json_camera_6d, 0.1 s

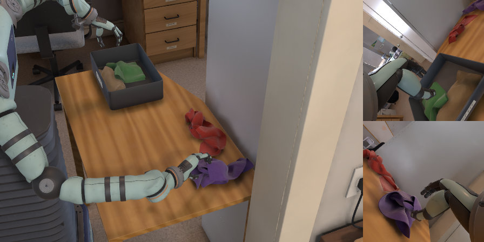R 62 148 1424, 52 29 80, 56 -83 -7, 47, tips 13 10 104, 18 68 105, 3 70 105. L -272 -294 1738, 9 77 64, -99 14 -3, 44, tips 13 -11 104, 18 -68 106, 3 -68 106. Base. Camera 1877, 0 -78 -63
{"right": {"position": [0.062, 0.148, 1.424], "rotation": [-0.642, -0.483, 0.595, 0.560, -0.826, -0.066], "gripper": 0.047, "thumb": [0.013, 0.010, 0.104], "index": [0.018, 0.068, 0.105], "middle": [0.003, 0.070, 0.105]}, "left": {"position": [-0.272, -0.294, 1.738], "rotation": [0.115, 0.627, -0.770, -0.989, 0.141, -0.033], "gripper": 0.044, "thumb": [0.013, -0.011, 0.104], "index": [0.018, -0.068, 0.106], "middle": [0.003, -0.068, 0.106]}, "base": [0.000, 0.000, 0.000]}

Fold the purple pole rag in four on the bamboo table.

{"right": {"position": [0.052, 0.143, 1.434], "rotation": [-0.679, -0.463, 0.570, 0.536, -0.843, -0.045], "gripper": 0.042, "thumb": [0.013, 0.014, 0.104], "index": [0.018, 0.066, 0.105], "middle": [0.003, 0.068, 0.105]}, "left": {"position": [-0.272, -0.294, 1.738], "rotation": [0.115, 0.628, -0.770, -0.989, 0.141, -0.033], "gripper": 0.044, "thumb": [0.013, -0.011, 0.104], "index": [0.018, -0.068, 0.106], "middle": [0.003, -0.068, 0.106]}, "base": [0.000, 0.000, 0.000]}
